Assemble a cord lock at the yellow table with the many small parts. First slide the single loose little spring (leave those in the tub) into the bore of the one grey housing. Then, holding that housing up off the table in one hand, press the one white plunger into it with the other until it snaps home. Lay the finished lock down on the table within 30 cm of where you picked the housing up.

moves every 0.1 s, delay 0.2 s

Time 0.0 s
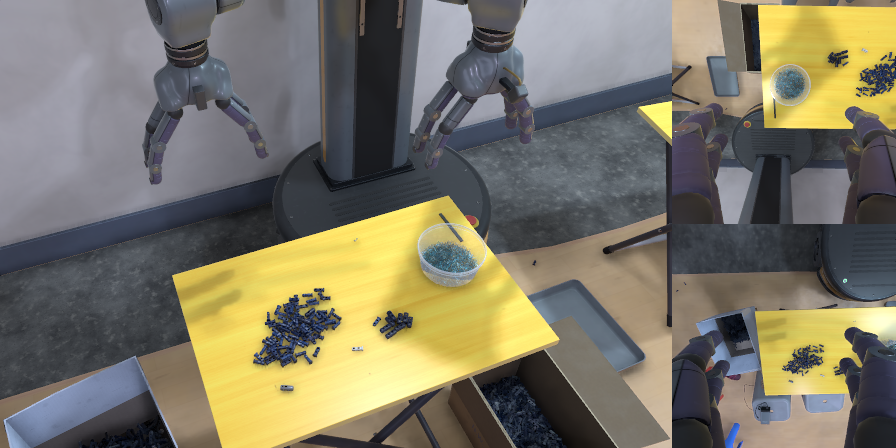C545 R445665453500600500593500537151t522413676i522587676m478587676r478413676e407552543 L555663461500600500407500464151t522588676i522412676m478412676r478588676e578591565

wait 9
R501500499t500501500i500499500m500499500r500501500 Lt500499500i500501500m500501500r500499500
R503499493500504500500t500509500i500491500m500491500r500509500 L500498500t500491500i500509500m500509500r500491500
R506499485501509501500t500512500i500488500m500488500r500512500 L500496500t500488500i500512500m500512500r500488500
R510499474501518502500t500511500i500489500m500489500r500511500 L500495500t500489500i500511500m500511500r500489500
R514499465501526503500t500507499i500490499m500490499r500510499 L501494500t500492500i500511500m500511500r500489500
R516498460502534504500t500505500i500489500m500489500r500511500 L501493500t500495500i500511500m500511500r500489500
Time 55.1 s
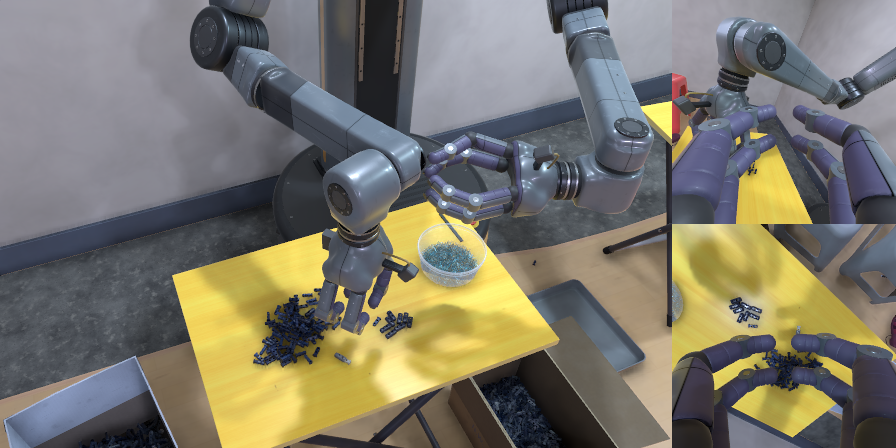C545 R506707406500600500452500412016t522482656i522518656m478518656r478482656e452641500 L537661435400498502503465594020t522520676i522481676m478481676r478520676e612642540

done
